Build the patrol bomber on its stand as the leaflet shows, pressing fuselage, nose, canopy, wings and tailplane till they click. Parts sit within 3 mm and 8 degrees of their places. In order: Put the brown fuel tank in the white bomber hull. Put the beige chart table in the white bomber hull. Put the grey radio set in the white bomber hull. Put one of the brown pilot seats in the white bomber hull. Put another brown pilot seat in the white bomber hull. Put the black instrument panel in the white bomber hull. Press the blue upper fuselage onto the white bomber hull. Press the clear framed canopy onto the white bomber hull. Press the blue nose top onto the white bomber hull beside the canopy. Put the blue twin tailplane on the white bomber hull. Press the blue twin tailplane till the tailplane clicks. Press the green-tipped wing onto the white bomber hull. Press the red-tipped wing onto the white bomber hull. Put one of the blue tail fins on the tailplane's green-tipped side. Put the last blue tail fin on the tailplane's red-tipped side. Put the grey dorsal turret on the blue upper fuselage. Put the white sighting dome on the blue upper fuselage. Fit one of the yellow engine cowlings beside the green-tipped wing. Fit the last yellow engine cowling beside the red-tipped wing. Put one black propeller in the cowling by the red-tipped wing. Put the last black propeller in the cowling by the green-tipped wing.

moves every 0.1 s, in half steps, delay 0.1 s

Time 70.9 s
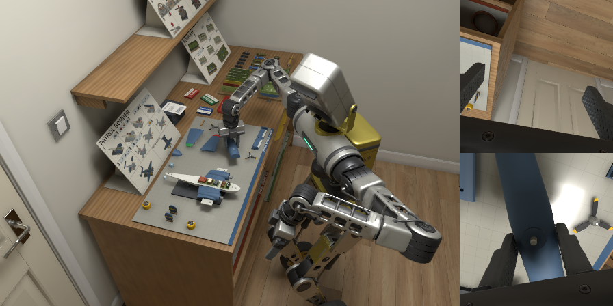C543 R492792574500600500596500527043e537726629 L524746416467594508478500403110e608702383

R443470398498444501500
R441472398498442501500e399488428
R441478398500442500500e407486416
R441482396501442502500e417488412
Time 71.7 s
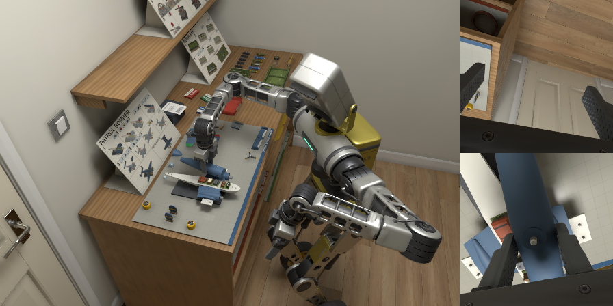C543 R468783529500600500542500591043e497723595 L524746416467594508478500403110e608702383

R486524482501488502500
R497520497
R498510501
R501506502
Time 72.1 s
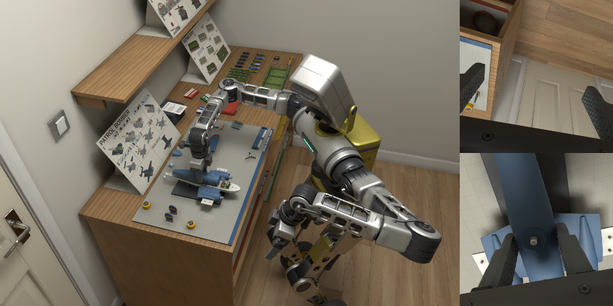C543 R464787523500600500530500595043e493725589 L524745416467594508478500403110e608703383

hold
hold
hold
R500504500
R502510499
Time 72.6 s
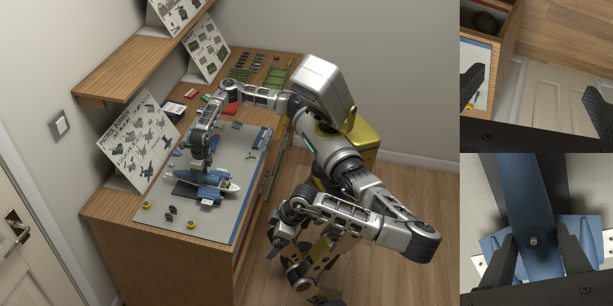C543 R464788523500600500530500595043e493725589 L524746416467594508478500403110e608703383

R502512499
R500508500
R500506500
R500506500
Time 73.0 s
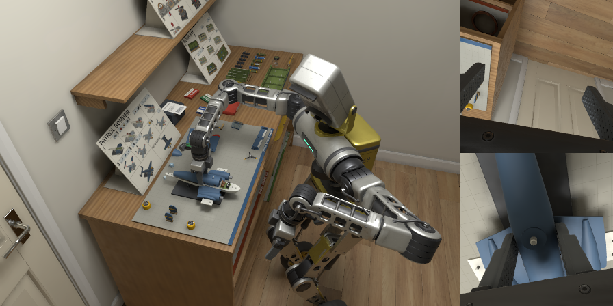C543 R464790523500600500530500595043e493726589 L524746416467594508478500403110e608703383

R500508500
R500510500
R500514500
R500520500
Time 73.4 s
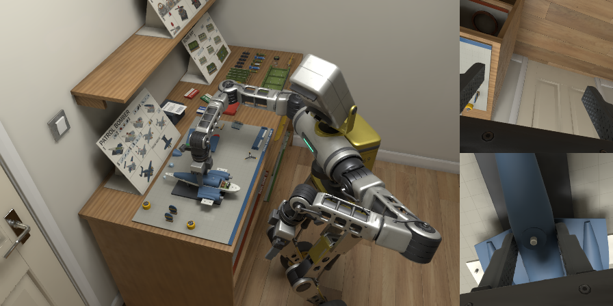C543 R464792523500600500530500595043e493727588 L524746416467594508478500403110e608703383

R500522500
R501524502
R501524502
R501522502
R501514502
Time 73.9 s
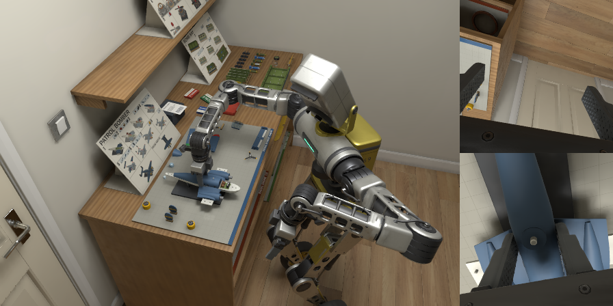C543 R464792523500600500530500595043e493727588 L524746416466594508478500403110e608703383

R501504502
R501502502
hold
hold
hold
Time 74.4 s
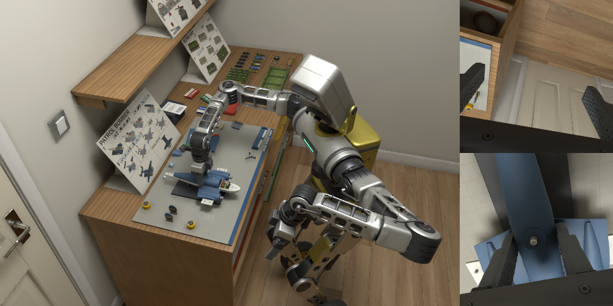C543 R464792523500600501530500595043e493727588 L524746416467594508478500403110e608703383

R500502500500498500510
R501502502500498500509
R500502500
hold
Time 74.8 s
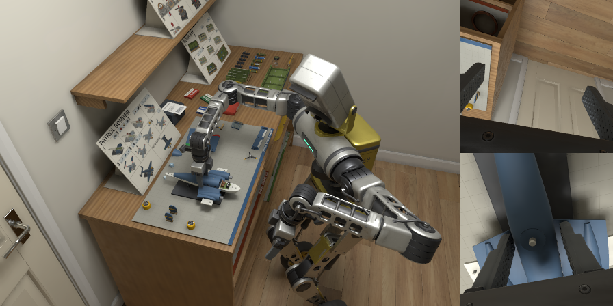C543 R464792523500600501529499596052e493727588 L524746416467594508478500403110e608703383

hold
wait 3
R500476500
R501452502
R505440518500502500500
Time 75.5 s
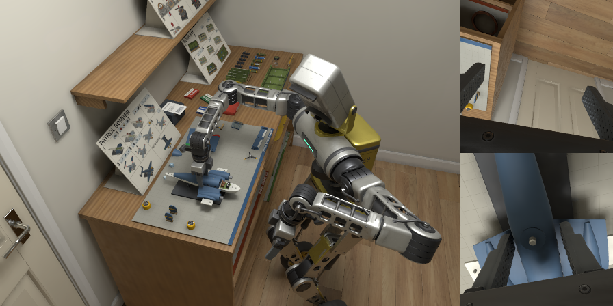C543 R464791523500600500529500596052e493727589 L524746416467594508478500403110e608703383

R513446538500502500508
R524468574500504500500
R534494605499506498500
R539506618499506498500
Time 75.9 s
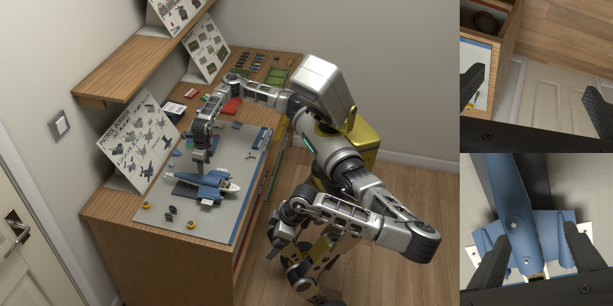C543 R467780532499600500531500595060e498723597 L524746415467594508478500403110e608703383

R539510618500506500500e582502590
R539510618500506500500
R540512620
R542514619501504497500
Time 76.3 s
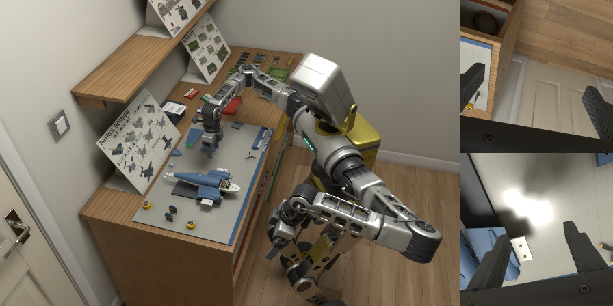C543 R475781558499600500536501593060e516724618 L524745416467594508478500403110e608702383

R539512618502506499500
R539512618502506499500
R539512618500506500500
R539516618500506500500e604512520
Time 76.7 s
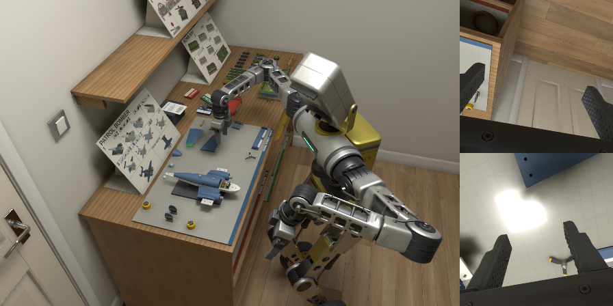C543 R484784583500600500539500592060e540726630 L524746416467594508478500403110e608702383

R539518618502506499500e595510513
R538520616502506499500e583508504
R538522616502506499500e575502501
R536524610500506500500e563504497
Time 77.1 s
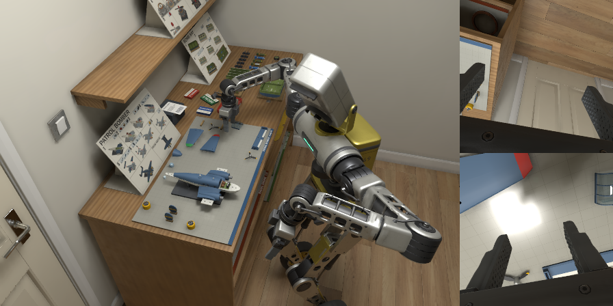C543 R493788609500600500543500590060e561727633 L524745416467594508478500403110e608702383

R533524601500506500500
R526520578
R518514553502502499500
R508506527
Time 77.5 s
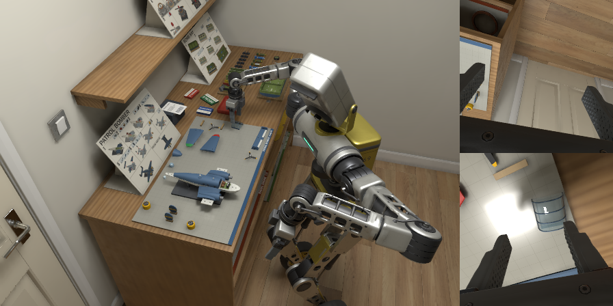C543 R500793630500600499546501589060e572728632 L524745416467594508478500403110e608702383

hold
hold
hold
hold
R499518498500502500500
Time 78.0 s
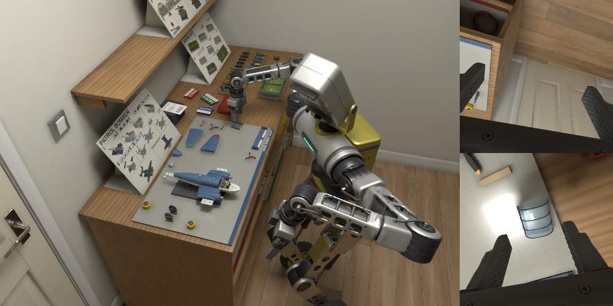C543 R501794634500600500547500588060e572727632 L524746416467594508478500403110e608702383

R501538497500504500500
R501548497
R499548498500502500500e487508501
R500544500e492508501
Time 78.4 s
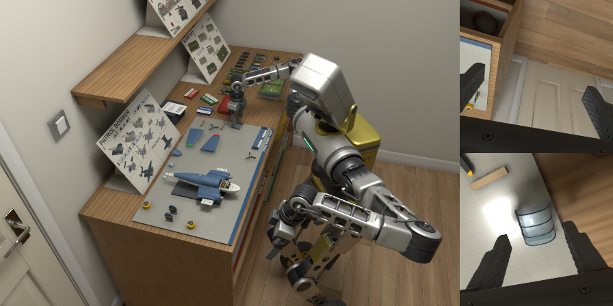C543 R501801633500600500548500588060e571727633 L524746416467594508478500403110e608702383

R498536501e494508500
R500520500e492500501
Re500500500
hold
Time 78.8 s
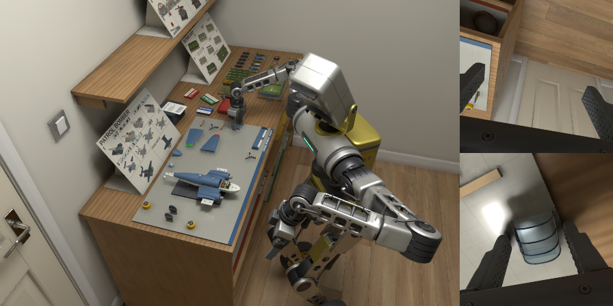C543 R501808633500600500549500587060e569729633 L524745416467594508478500403110e608702383

hold
R500500500500500500460
R500500500500500500460
R500500500500500500460
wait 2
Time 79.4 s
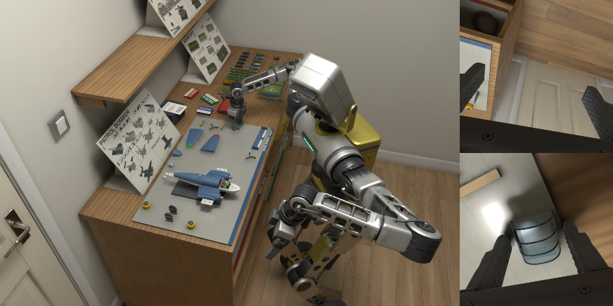C543 R501808633500600500549500587060e569729633 L524746416467594508478500403110e608702383

R500500500500500500460
R500500500500500500490
R500500500500500500490
R499498498500500500490
R498482488
R497466471500498500500
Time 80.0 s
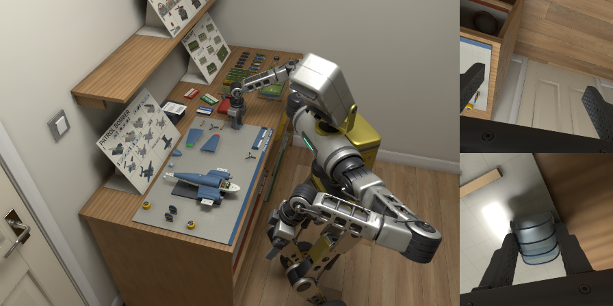C543 R501807633500600500549500587042e569729633 L524746416467594508478500403110e608702383

R494460436500496500500
R490462403500496500500
R486464385499494498500e474500504
R485466379497494499500e456506502
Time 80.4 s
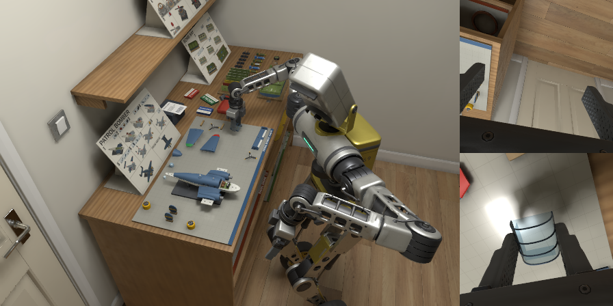C543 R499799617500600501546499589042e569727633 L524746416467594508478500403110e608702383

R486466375498494501500e440504500
R486466375500494500500
R486466375499494498500
R486468375497494499500
